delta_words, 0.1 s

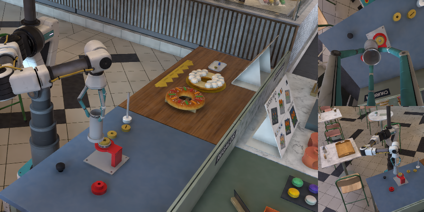R -186 897 1328, 0 100 0, 100 0 8, 49, tips 0 -28 198, 27 16 199, -28 17 199. Base. Camera 1170, 5 53 85, 100 -9 0

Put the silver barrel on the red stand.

R right 29 down 16 away 40 ccw 10 close 15t500531490i458474481m543475481 B500500500
